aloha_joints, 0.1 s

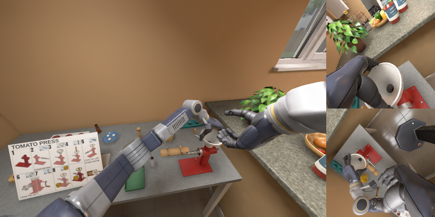R joints 49 100 -33 117 101 -114 -130, 401 -166 504, 87 36 -35, -32 -14 -94, 42, tips 15 18 124, 21 76 125, 4 75 126, -12 76 122, -28 78 109. L joints -17 74 -42 43 65 -69 -30, 562 -215 273, 0 -12 -99, -26 96 -12, 96, tips 15 19 119, 21 -109 123, 4 -106 125, -12 -103 122, -28 -101 104. Torso joints 700. Base. Camera 123 7 722, 84 9 -54, 11 -99 0
[-0.305, 1.296, -0.726, 0.748, 1.129, -1.204, -0.520, 1.00, 0.015, 0.019, 0.119, 0.021, -0.109, 0.123, 0.004, -0.106, 0.125, -0.012, -0.103, 0.122, -0.028, -0.101, 0.104, 0.855, 1.748, -0.572, 2.041, 1.767, -1.995, -2.274, 0.44, 0.015, 0.018, 0.124, 0.021, 0.076, 0.125, 0.004, 0.075, 0.126, -0.012, 0.076, 0.122, -0.028, 0.078, 0.109, 0.700, 0.000, 0.000, 0.000]

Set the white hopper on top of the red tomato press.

[-0.305, 1.296, -0.727, 0.746, 1.128, -1.205, -0.520, 1.00, 0.014, 0.016, 0.120, 0.020, -0.106, 0.124, 0.004, -0.105, 0.125, -0.012, -0.102, 0.123, -0.028, -0.102, 0.104, 0.854, 1.749, -0.572, 2.040, 1.767, -1.995, -2.273, 0.44, 0.015, 0.018, 0.124, 0.021, 0.076, 0.125, 0.003, 0.076, 0.126, -0.012, 0.075, 0.121, -0.028, 0.078, 0.109, 0.700, 0.000, 0.000, 0.000]
